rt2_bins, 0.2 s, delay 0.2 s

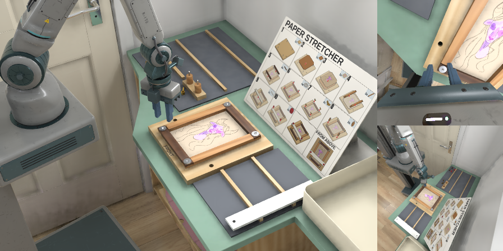R 374 -143 73, 0 0 -100, 37 -93 0, 32. Base. Camera -226 -1227 1065, 41 65 -64, 81 -58 -7

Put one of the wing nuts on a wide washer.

0 160 154 128 128 128 131 208 128 128 128
